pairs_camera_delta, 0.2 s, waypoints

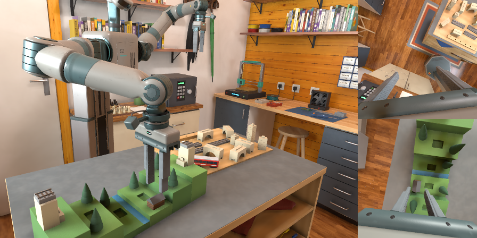R -61 176 683, -2 96 29, -70 -22 68, 47. L 122 -431 1553, -4 96 29, -35 26 -90, 128. Base. Camera 470, 4 -96 -29

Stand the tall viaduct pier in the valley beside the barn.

R: position x=+11 y=-60 z=+23 rotation rx=+0.3 ry=+1.3 rz=+0.9 | L: position x=+0 y=+0 z=+0 rotation rx=-0.1 ry=+0.0 rz=+0.0 | base forward=+0 left=+0 turn_left=+0.0
